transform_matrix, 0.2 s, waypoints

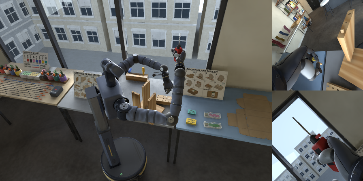R 548 -48 1532, -15 99 7, 95 13 28, 0, tips 24 33 125, 21 47 113, 6 33 95, -8 32 95, -26 44 104. L 525 -6 1074, 0 0 -100, 4 100 0, 0, tips 18 -36 106, 19 -54 109, 7 -44 65, -10 -42 58, -22 -41 52. Base. Camera -79 -1076 2225, 21 71 -67, 93 -35 -8
right matrix: -0.267 0.952 -0.153 0.548 -0.114 0.127 0.985 -0.048 0.957 0.280 0.074 1.532; gripper: 0.000; thumb: 0.024 0.033 0.125; index: 0.021 0.047 0.113; middle: 0.006 0.033 0.095; ring: -0.008 0.032 0.095; little: -0.026 0.044 0.104
left matrix: -0.999 0.044 0.001 0.525 0.044 0.999 -0.001 -0.006 -0.001 -0.001 -1.000 1.074; gripper: 0.000; thumb: 0.018 -0.036 0.106; index: 0.019 -0.054 0.109; middle: 0.007 -0.044 0.065; ring: -0.010 -0.042 0.058; little: -0.022 -0.041 0.052
base: 0.000 0.000 0.000

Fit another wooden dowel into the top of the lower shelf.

right matrix: -0.268 0.951 -0.153 0.547 -0.109 0.128 0.986 -0.048 0.957 0.280 0.069 1.532; thumb: 0.020 0.054 0.119; index: 0.019 0.033 0.104; middle: 0.006 0.026 0.078; ring: -0.006 0.025 0.085; little: -0.017 0.036 0.098
left matrix: -0.987 0.161 0.002 0.490 0.161 0.987 0.000 -0.028 -0.002 0.000 -1.000 1.110; thumb: 0.018 -0.040 0.105; index: 0.020 -0.049 0.106; ring: -0.010 -0.043 0.057
